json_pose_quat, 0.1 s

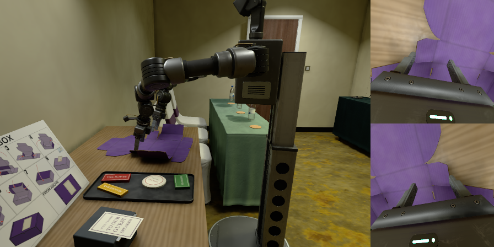R 614 -122 887, 26 17 -95, 3 -99 -17, 80. L 602 154 885, 26 -15 -95, 4 -98 17, 80. Base. Camera 146 1204 1299, 19 -95 -26, -98 -20 1
{"right": {"position": [0.614, -0.122, 0.887], "rotation": [0.085, -0.988, -0.006, -0.130], "gripper": 0.080}, "left": {"position": [0.602, 0.154, 0.885], "rotation": [0.081, 0.988, 0.032, 0.131], "gripper": 0.080}, "base": [0.000, 0.000, 0.000]}

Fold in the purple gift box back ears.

{"right": {"position": [0.617, -0.136, 0.865], "rotation": [0.109, -0.986, -0.002, -0.129]}, "left": {"position": [0.604, 0.168, 0.864], "rotation": [0.103, 0.986, 0.035, 0.130]}}
